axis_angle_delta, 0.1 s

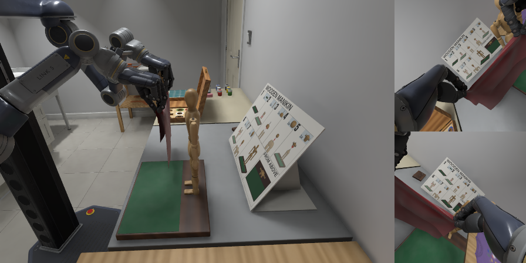R 566 -50 269, 23 5 -97, 92 32 24, 0, tips 15 40 125, 25 49 126, 5 50 125, -10 43 56, -22 42 51. L 519 162 269, 23 6 -97, -97 2 -23, 0, tips 15 -37 126, 25 -48 125, 8 -49 126, -10 -43 56, -22 -42 51. Base. Camera 811 -606 491, -20 87 -46, 98 21 -3

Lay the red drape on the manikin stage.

right position: 0.7 -5.0 -0.1; rotation: -0.38 -0.86 -0.33 0.1; thumb: 0.1 2.1 -0.9; index: -0.4 -0.9 -0.4; middle: 0.1 -0.8 -0.5; ring: 0.0 0.0 0.0; little: 0.0 0.0 0.0
left position: 0.7 -5.0 -0.1; rotation: 0.17 -0.99 0.00 0.4; thumb: 0.1 -2.2 -0.8; index: -0.4 0.9 -0.4; middle: -0.3 1.0 -0.5; ring: 0.0 0.0 0.0; little: 0.1 0.0 0.0
base: 0.0 0.0 0.0
